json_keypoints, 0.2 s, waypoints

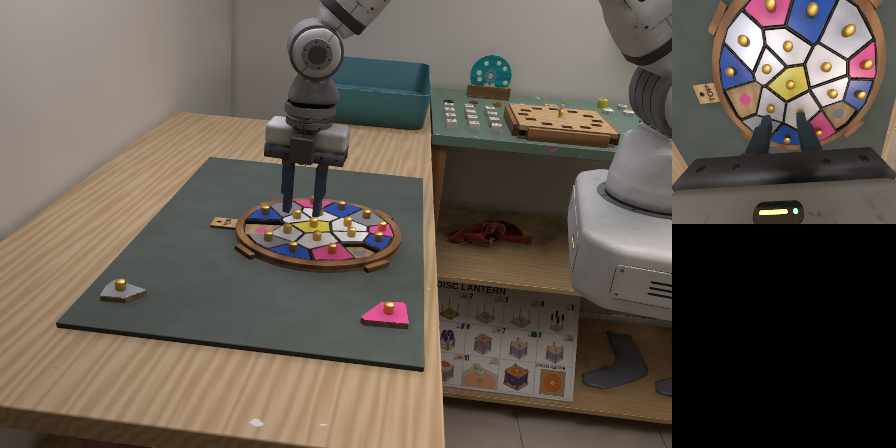R 553 181 70, 3 -1 -100, -99 -13 -3, 32. Camera 269 1085 447, 23 -89 -39, -96 -28 7
{"arm": {"points": [549.5, 182.6, 190.2, 579.0, 184.5, 71.0, 527.2, 177.9, 69.5]}}

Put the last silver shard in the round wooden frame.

{"arm": {"points": [585.3, 242.8, 189.8, 615.4, 252.5, 71.1, 568.2, 230.1, 68.9]}}
